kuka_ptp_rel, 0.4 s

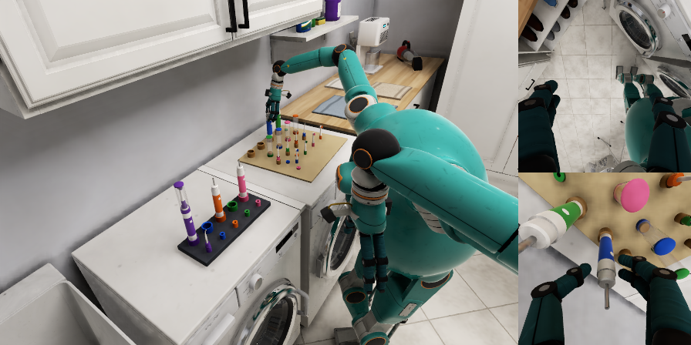R joints 72 121 -88 77 -49 61 43, 319 -704 140, 27 4 -96, -19 98 -1, 38, tips 0 -28 145, 12 27 147, -12 27 146. L joints 70 112 -20 136 -49 100 -34, 246 312 277, 0 1 -100, 0 -100 -1, 126, tips 0 75 145, 12 -74 147, -12 -74 147. Torso joints 465. Base. Camera 446 726 772, -3 -83 -55, -99 8 -7

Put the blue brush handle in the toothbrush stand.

R: PTP_REL {A1 -0.07, A2 -0.27, A3 0.18, A4 -0.03, A5 -0.16, A6 -0.08, A7 0.29}
R: GRIP(28.4)
R: SET_thumb({thumb_x 0.0, thumb_y 4.5, thumb_z 0.0})
R: SET_index({index_x 0.0, index_y -5.1, index_z 0.1})
R: SET_middle({middle_x 0.0, middle_y -4.1, middle_z 0.1})
L: PTP_REL {A1 0.00, A2 0.06, A3 0.00, A4 0.01, A5 0.02, A6 -0.03, A7 -0.03}
